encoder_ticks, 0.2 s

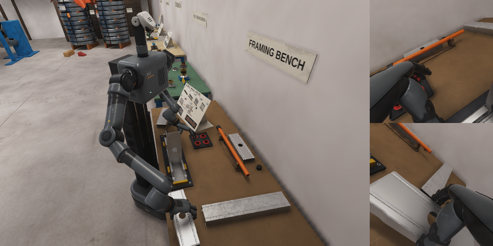R joints 14 50 -14 66 87 -56 -63, 538 -458 103, 0 0 -100, 72 69 0, 83, tips 17 -3 124, 28 96 126, 6 97 124, -17 97 121. L joints -31 19 -44 125 139 63 -94, 298 35 107, 19 -25 -95, -83 -55 -2, 96, tips 17 18 120, 30 -111 121, 6 -112 122, -18 -112 118. Torso joints 809. Base. Camera 809 -873 984, -40 71 -57, 88 47 -3
2204,2616,1884,2801,3038,1413,1326,83,17,-3,124,28,96,126,6,97,124,-17,97,121,1693,2266,1552,3467,3634,2768,976,96,17,18,120,30,-111,121,6,-112,122,-18,-112,118,809,0,0,2048

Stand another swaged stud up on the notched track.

2170,2660,1884,2888,3054,1409,1388,68,20,45,119,26,74,127,6,82,124,-17,89,122,1695,2288,1572,3505,3661,2780,948,96,17,18,120,30,-111,122,6,-112,123,-18,-112,118,808,0,0,2048
